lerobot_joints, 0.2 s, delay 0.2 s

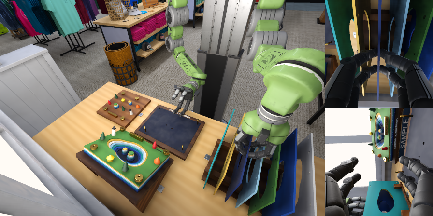R joints -58 -7 -22 105 62 68 88, 450 -10 131, 100 1 0, 0 0 -100, 77, tips 18 -47 147, 18 46 147, -18 46 147, -18 -46 147. L joints 12 11 60 41 123 144 22, 572 300 205, 0 -1 -100, -1 100 -1, 0, tips 18 6 145, 18 -7 146, -18 -7 146, -18 6 146. Torso joints 823. Base. Camera 873 235 622, -55 -44 -71, -54 83 -10
{"right_j1.pos": -57.6, "right_j2.pos": -7.1, "right_j3.pos": -21.7, "right_j4.pos": 105.1, "right_j5.pos": 62.5, "right_j6.pos": 68.4, "right_j7.pos": 87.5, "right_grip.pos": 61, "right_thumb_x.pos": 18.4, "right_thumb_y.pos": -46.6, "right_thumb_z.pos": 147.2, "right_index_x.pos": 18.4, "right_index_y.pos": 46.3, "right_index_z.pos": 146.8, "right_middle_x.pos": -18.4, "right_middle_y.pos": 46.2, "right_middle_z.pos": 146.8, "right_ring_x.pos": -18.4, "right_ring_y.pos": -46.4, "right_ring_z.pos": 146.7, "left_j1.pos": 11.9, "left_j2.pos": 10.8, "left_j3.pos": 59.7, "left_j4.pos": 40.6, "left_j5.pos": 123.4, "left_j6.pos": 143.9, "left_j7.pos": 22.0, "left_grip.pos": 0, "left_thumb_x.pos": 18.4, "left_thumb_y.pos": 6.0, "left_thumb_z.pos": 145.3, "left_index_x.pos": 18.4, "left_index_y.pos": -7.0, "left_index_z.pos": 145.9, "left_middle_x.pos": -18.4, "left_middle_y.pos": -6.7, "left_middle_z.pos": 146.2, "left_ring_x.pos": -18.4, "left_ring_y.pos": 6.2, "left_ring_z.pos": 145.9, "t1.pos": 823.4, "forward.pos": 0.0, "left.pos": 0.0, "turn_left.pos": 0.0}

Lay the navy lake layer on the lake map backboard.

{"right_j1.pos": -57.6, "right_j2.pos": -7.7, "right_j3.pos": -20.4, "right_j4.pos": 104.5, "right_j5.pos": 62.5, "right_j6.pos": 68.3, "right_j7.pos": 87.5, "right_grip.pos": 61, "right_thumb_x.pos": 18.4, "right_thumb_y.pos": -47.4, "right_thumb_z.pos": 147.1, "right_index_x.pos": 18.4, "right_index_y.pos": 46.6, "right_index_z.pos": 146.4, "right_middle_x.pos": -18.4, "right_middle_y.pos": 46.5, "right_middle_z.pos": 146.4, "right_ring_x.pos": -18.4, "right_ring_y.pos": -46.7, "right_ring_z.pos": 146.4, "left_j1.pos": 11.3, "left_j2.pos": 23.8, "left_j3.pos": 72.2, "left_j4.pos": 18.0, "left_j5.pos": 117.8, "left_j6.pos": 150.8, "left_j7.pos": 17.0, "left_grip.pos": 0, "left_thumb_x.pos": 18.4, "left_thumb_y.pos": -23.0, "left_thumb_z.pos": 125.3, "left_index_x.pos": 18.4, "left_index_y.pos": 34.7, "left_index_z.pos": 112.4, "left_middle_x.pos": -18.4, "left_middle_y.pos": 34.9, "left_middle_z.pos": 111.9, "left_ring_x.pos": -18.4, "left_ring_y.pos": -34.8, "left_ring_z.pos": 112.9, "t1.pos": 823.5, "forward.pos": 0.1, "left.pos": 0.2, "turn_left.pos": 0.0}
